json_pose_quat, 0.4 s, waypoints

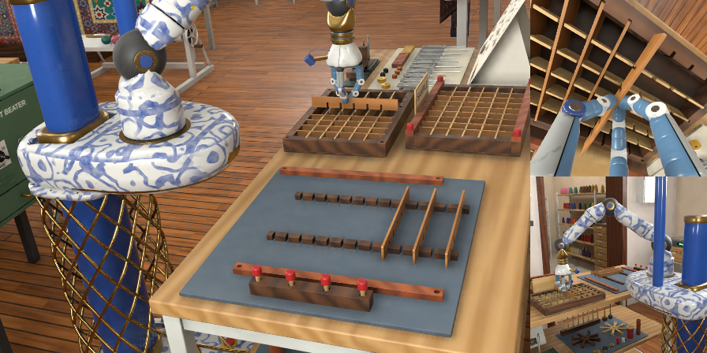R 367 436 73, 0 0 -100, 0 100 0, 0, tips 0 -11 146, 6 3 145, -5 3 146. Base. Camera 871 -1140 671, -39 81 -44, 92 38 -12
{"arm": {"position": [0.367, 0.436, 0.073], "rotation": [0.001, 0.002, -1.000, 0.002], "gripper": 0.000, "thumb": [0.000, -0.011, 0.146], "index": [0.006, 0.003, 0.145], "middle": [-0.005, 0.003, 0.146]}, "base": [0.000, 0.000, 0.000]}

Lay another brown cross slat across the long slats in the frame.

{"arm": {"position": [0.367, 0.439, 0.069], "rotation": [0.006, 0.002, -1.000, 0.005], "gripper": 0.006, "thumb": [0.000, 0.004, 0.137], "index": [-0.012, -0.007, 0.132], "middle": [0.013, -0.007, 0.132]}}
